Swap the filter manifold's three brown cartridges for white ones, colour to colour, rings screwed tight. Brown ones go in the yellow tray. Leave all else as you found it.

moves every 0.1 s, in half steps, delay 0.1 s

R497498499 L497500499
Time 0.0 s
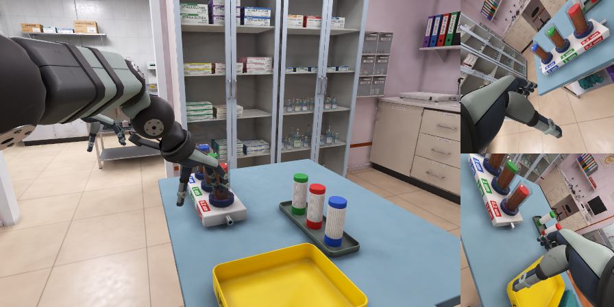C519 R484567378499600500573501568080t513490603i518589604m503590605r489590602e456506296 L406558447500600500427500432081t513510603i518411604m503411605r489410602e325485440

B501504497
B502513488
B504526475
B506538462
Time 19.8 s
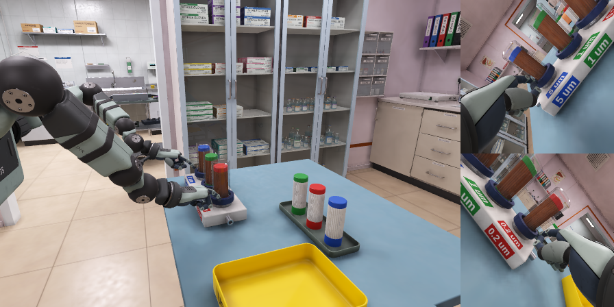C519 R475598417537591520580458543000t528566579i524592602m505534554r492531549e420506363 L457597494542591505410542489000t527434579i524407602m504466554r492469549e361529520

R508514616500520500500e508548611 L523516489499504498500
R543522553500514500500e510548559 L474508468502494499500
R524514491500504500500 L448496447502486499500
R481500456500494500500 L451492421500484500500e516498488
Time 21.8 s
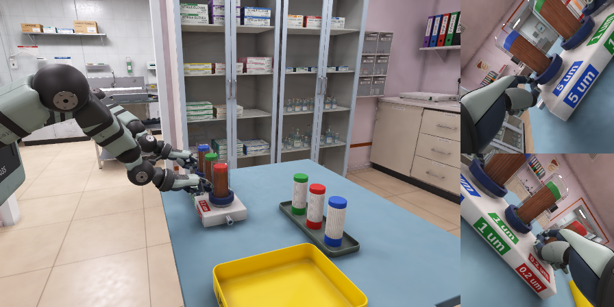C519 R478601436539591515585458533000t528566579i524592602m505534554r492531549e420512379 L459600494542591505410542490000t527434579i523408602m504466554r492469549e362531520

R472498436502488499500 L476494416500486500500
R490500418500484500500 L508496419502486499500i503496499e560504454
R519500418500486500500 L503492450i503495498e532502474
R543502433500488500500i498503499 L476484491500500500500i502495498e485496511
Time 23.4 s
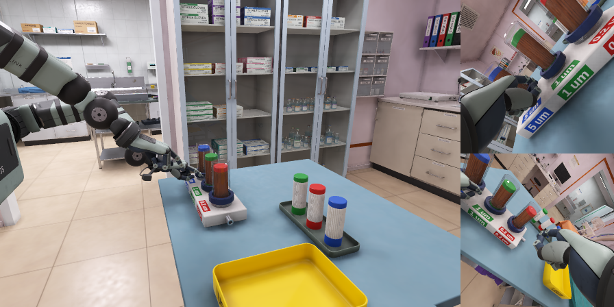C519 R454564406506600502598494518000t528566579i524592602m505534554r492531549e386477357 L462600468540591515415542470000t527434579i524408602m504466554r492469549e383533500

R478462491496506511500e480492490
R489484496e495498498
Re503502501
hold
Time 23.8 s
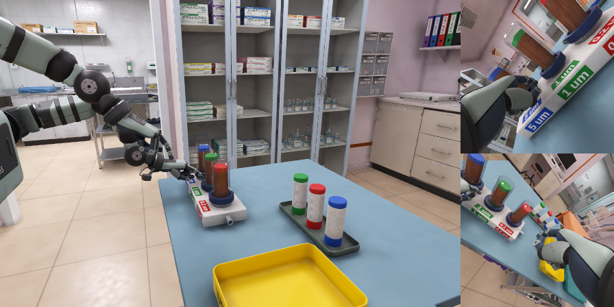C519 R450557404500600500599500514000t528566579i524592602m505534554r492531549e383475355 L462600468540591515415542470000t527434579i524408602m504466554r492469549e383533500

hold
L497498499
hold
L523502498
L554508492
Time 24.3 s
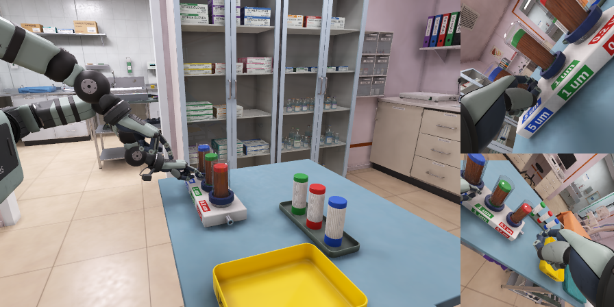C519 R450557405500600500599500514000t528566579i524592602m505534554r492531549e383475355 L463600468540591515415542470000t527434579i524408602m504466554r492469549e384534499

L534508479
L484502466499498498500
L461496446499496498500
L468494424500496500500
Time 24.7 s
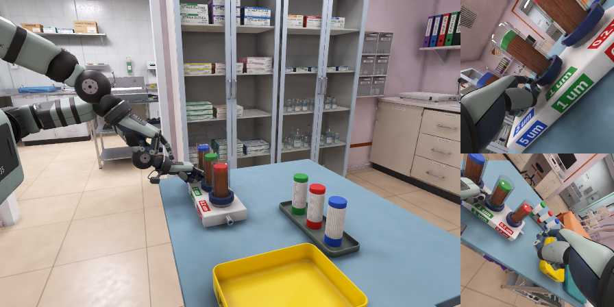C519 R451557405500600500599500514000t528566579i524592602m505534554r492531549e383475355 L466601464540591515415542468000t527434579i521407602m504466554r492469549e387536493

L499496414500496500500e532530432
L529498422500498500500i509499500
L520496449i510494499
L482486482i506492498e503490488
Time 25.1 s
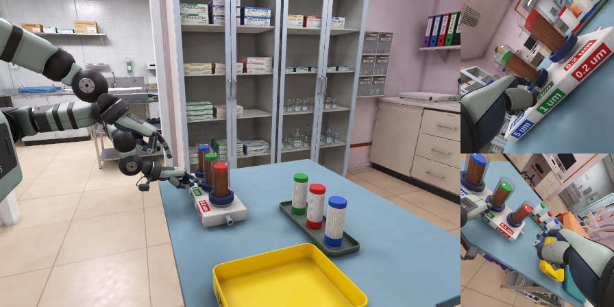C519 R450557404500600500599500514000t528566579i524592602m505534554r492531549e383476355 L466601449540590516417543465000t527434579i523416604m504466554r492469549e393540481

L456480528500504500500i503494498e484466532
L456480574500506500500i499497499
L484490596498504501500i498498499
L522502593498504501500
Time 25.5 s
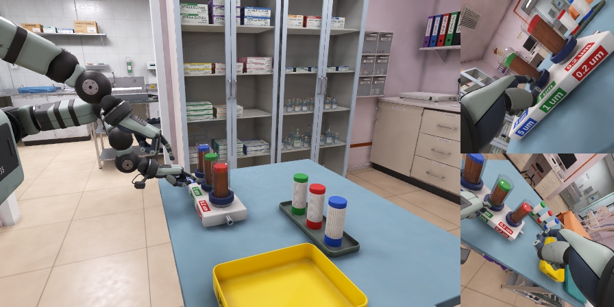C519 R450557404500600500599500514000t528566579i524592602m505534554r492531549e383475355 L460597458540590516416543467000t527434579i526408602m504466554r492469549e387534493

R502500499 L549514561500506500500i499500500
L558520519
L525514482
L476504463500498500500
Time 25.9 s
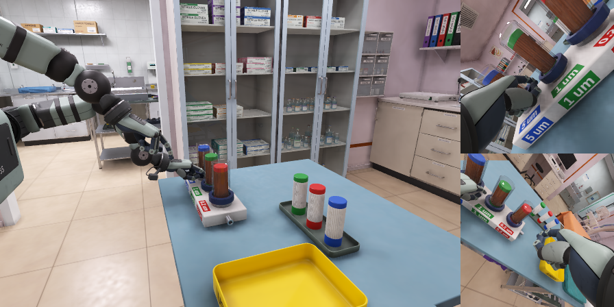C519 R451557405500600500599500514000t528566579i524592602m505534554r492531549e383475355 L470601468540591514415542470000t527434579i525407602m504466554r492469549e386534495

L457498443500496500500
L468496422500496500500i502502500e527526450
L500496416500496500500i504501500e533530434
L529500422500496500500i507498499
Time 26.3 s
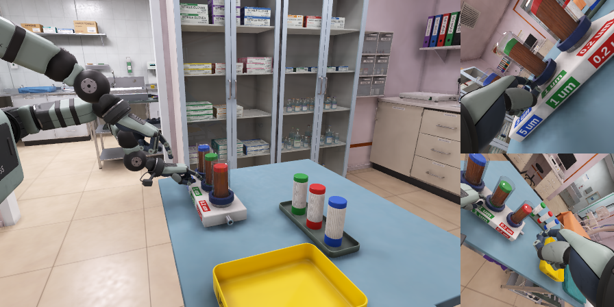C519 R450556405500600500599500515000t528566579i524592602m505534554r492531549e383475355 L463600457540591516416543466000t527434579i517412603m504466554r492469549e390538487

L520496449i508495499
L482484480500502500500i507492498e504490489
L454478515i505494498e489466519
L449482542500504500500i501496499e482450533
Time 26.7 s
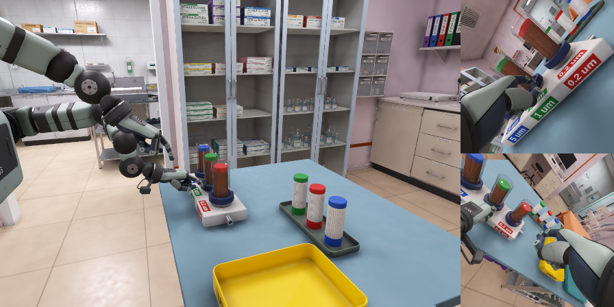C519 R452557404499600500599501514000t528566579i524592602m505534554r492531549e383476355 L464599448539591516416542466000t527434579i526411603m504466554r492469549e392536482

L463490540i498497500e484460527
L484496518i497499500
hold
hold
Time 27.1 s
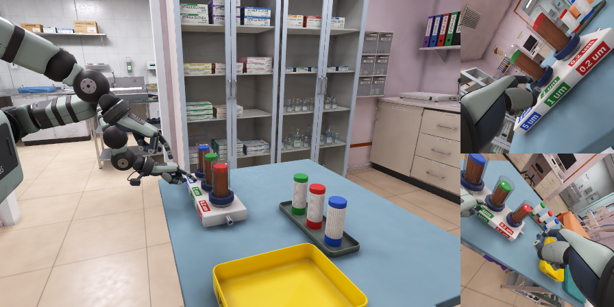C519 R450557404500600500599500514000t528566579i524592602m505534554r492531549e383475355 L458597454540590515416543467000t527434579i524407602m504466554r492469549e390531486

hold
hold
hold
hold
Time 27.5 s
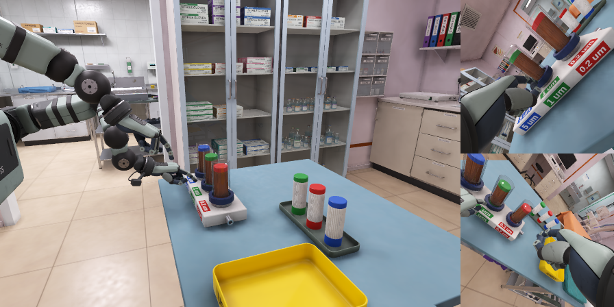C519 R451557404500600500599500514000t528566579i524592602m505534554r492531549e383475355 L458597454540591516416543467000t527434579i524408602m504466554r492469549e390531486

L522502556500502500500
L544506603500504500500
L555512583500506500500
L550518525
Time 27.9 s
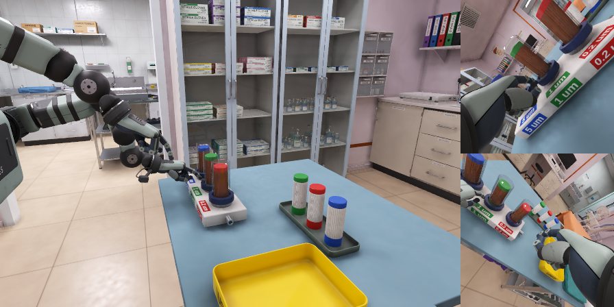C519 R451557404500600500599500514000t528566579i524592602m505534554r492531549e383475355 L464599467539591515415542468000t527434579i524408602m504466554r492469549e385530495

L510512480500500500500
L469502457500496500500
L460496439499496498500
L477496423499496498500
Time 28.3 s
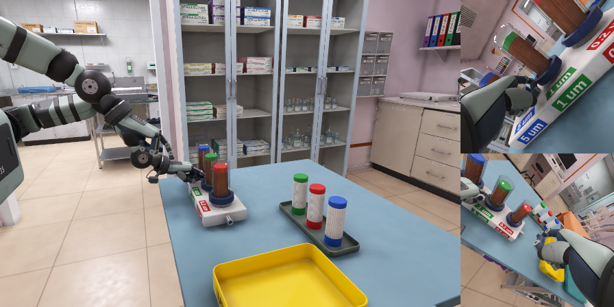C519 R451557404500600500599500514000t528566579i524592602m505534554r492531549e383475355 L465601463539591515415542468000t527434579i520407602m504466554r492469549e388532491

L512498417500496500500i505499500
L546502425500496500500e529524422
L569502458501494502500i507493498e520524440
L566500491501494502500i506489497e512516459
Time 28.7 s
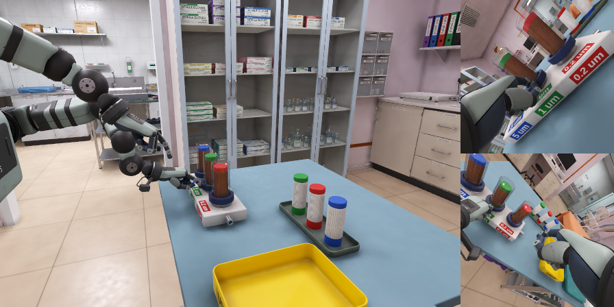C519 R450557404500600500599500514000t528566579i524592602m505534554r492531549e383476355 L468601447539590516417543464000t527434579i523418605m504466554r492469549e394537475

L527488492i503490496e506500471
L477478480499502498500i502493497
L427476510499506498500i500495498
L403482562500506500500i498500500
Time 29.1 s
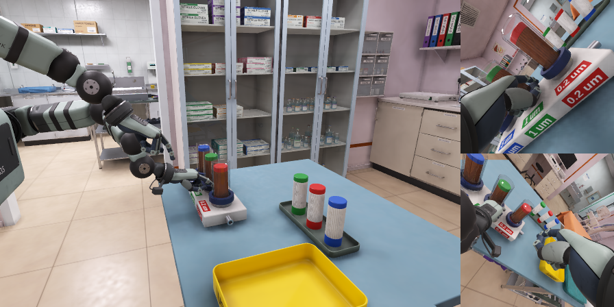C519 R451557405500600500599500514000t528566579i524592602m505534554r492531549e383475355 L471598445539591516417542464000t527434579i528406601m504466554r492469549e394535476

L444494611500506500500i497502501e455460610
L503508632500508500500
L542516593
L550518531500504500500
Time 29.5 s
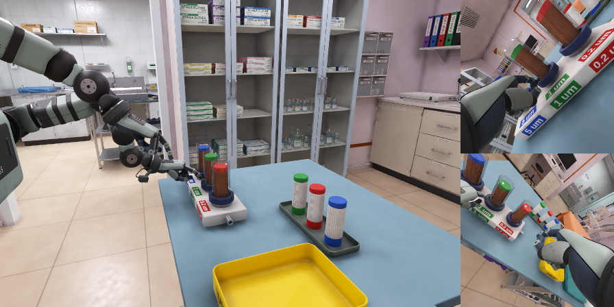C519 R450557405500600500599500514000t528566579i524592602m505534554r492531549e383476355 L464598467540590515415543468000t527434579i525407602m504466554r492469549e385529495

L516512482500502500500
L472504460500498500500
L458496440500494500500
L472496423500494500500i502501501
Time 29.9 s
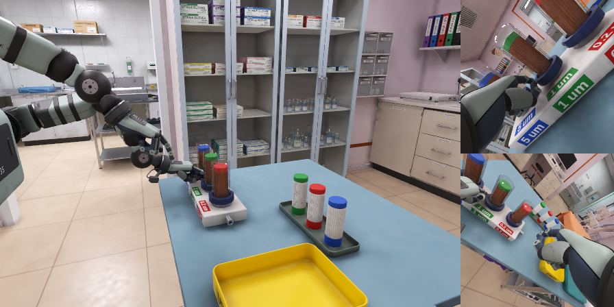C519 R451557404500600500599500514000t528566579i524592602m505534554r492531549e383476355 L465601464540591515415542468000t527434579i521407601m504466554r492469549e388532490

L508498414500496500500i505500500
L543500422500496500500i508498499
L567502455501496502500i507496499
L569502487501496502500i505494499
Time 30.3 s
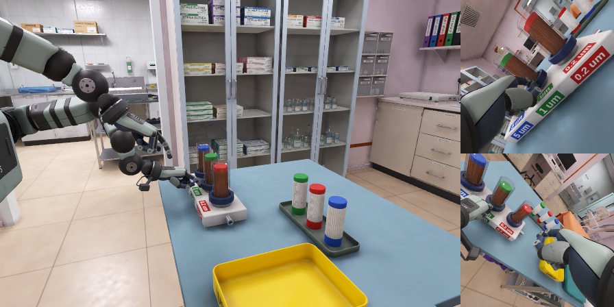C519 R450557404500600500599500514000t528566579i524592602m505534554r492531549e383476355 L468600448539591516417542464000t527434579i523417604m504466554r492469549e394535475

L531490492i502493498
L483478477499500498500i502493497
L432476506499504498500i499493497e490486540
L402482555500506500500i497497499e474474590
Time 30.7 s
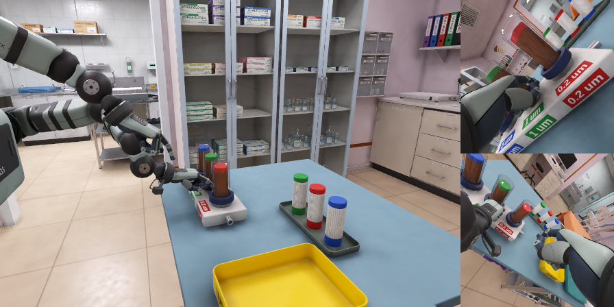C519 R451557405500600500599500514000t528566579i524592602m505534554r492531549e383475355 L472598444539591517417542464000t527434579i527409602m504466554r492469549e394534474

L436492608500508500500i497500500e457460614
L497506634498508501500e447466612
L540516598498506501500
L553518537500504500500
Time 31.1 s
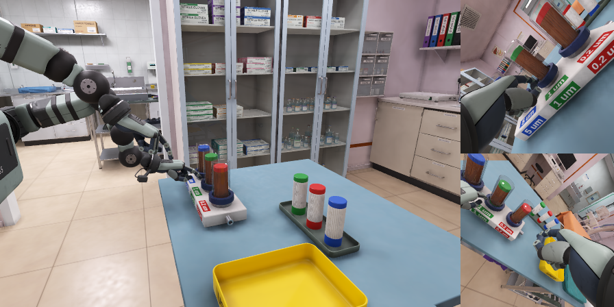C519 R450557405500600500599500514000t528566579i524592602m505534554r492531549e383475355 L464598466540591514415542468000t527434579i524407601m504466554r492469549e385528495

L519514484
L475504461502498499500
L457498443500494500500i500501501
L470496423500494500500
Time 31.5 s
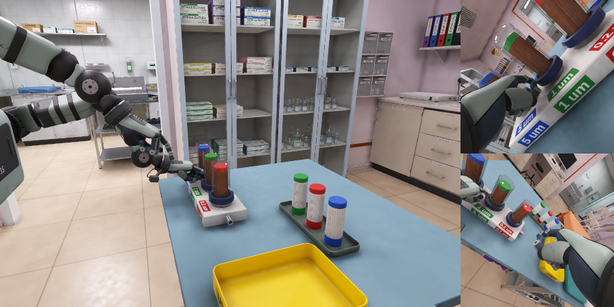C519 R451557404500600500599500514000t528566579i524592602m505534554r492531549e383475355 L465600464540591515415542468000t527434579i521407601m504466554r492469549e388531490

L504498416500496500500i505501501
L540502421500496500500i508498500
L565502451500494500500i507496499
L571502486i505492498
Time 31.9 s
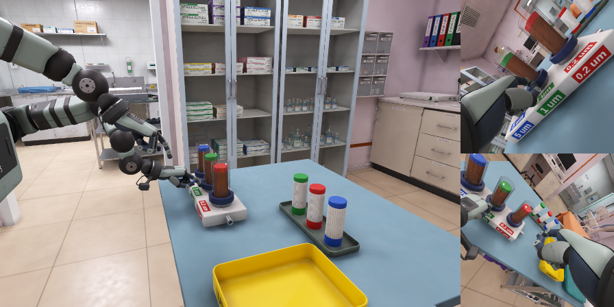C519 R450557404500600500599500514000t528566579i524592602m505534554r492531549e383476355 L467600448539590516417543465000t527434579i523418605m504466554r492469549e394535475

L536490492i502493497
L489478477500500500500i501494498
L436474501500502500500i499493497e489488534
L402482551500506500500i498497499
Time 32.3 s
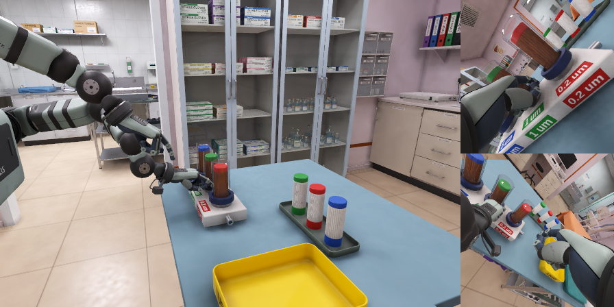C519 R451557405500600500599500514000t528566579i524592602m505534554r492531549e383475355 L472598444539591517417542464000t527434579i527409602m504466554r492469549e394534473

L432494603500508500500i497499500
L493506634498508501500i498501500
L536514605498506501500i499501500
L551518542500504500500
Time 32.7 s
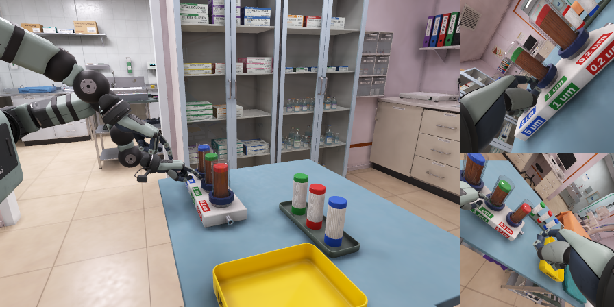C519 R450557405500600500599500514000t528566579i524592602m505534554r492531549e383475355 L464597466540591515415542468000t527434579i524407602m504466554r492469549e385529495

L523516489
L478506464500498500500e512518488
L459498446500494500500
L467496425499494498500
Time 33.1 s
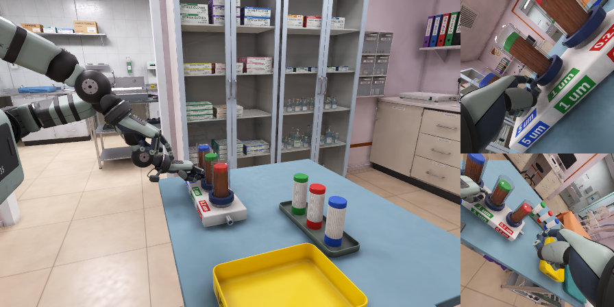C519 R451557404500600500599500514000t528566579i524592602m505534554r492531549e383475355 L466600464539591515415542468000t527434579i521407601m504466554r492469549e387533492

L500496416500496500500
L537500420500496500500i507499500
L564502448501496502500i508494499
L571502482501494502500i505491498
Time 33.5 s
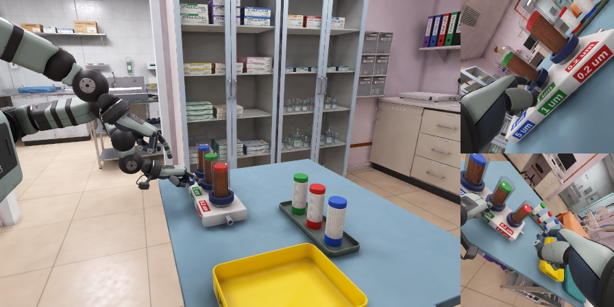C519 R450557404500600500599500514000t528566579i524592602m505534554r492531549e383476355 L467600448539591516417542464000t527434579i523418604m504466554r492469549e394536476

L540492492500496500500i502492498
L493478477499500498500i501494498
L444476498499504498500i499495498
L404484545500506500500i498499499e479482581
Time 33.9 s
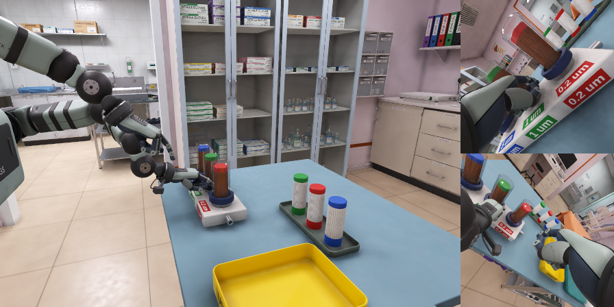C519 R451557405500600500599500514000t528566579i524592602m505534554r492531549e383475355 L472598444539591516417542464000t527434579i527407602m504466554r492469549e394535474

L404490568500506500500i497501500e470478592
L443496547e480484551
hold
hold
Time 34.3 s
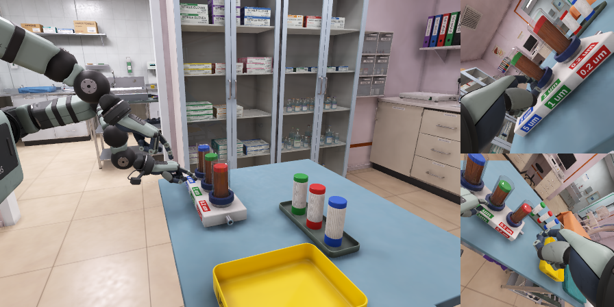C519 R450557405500600500599500514000t528566579i524592602m505534554r492531549e383476355 L458596455540590515416543466000t527434579i524408602m504466554r492469549e390532486

hold
hold
hold
hold
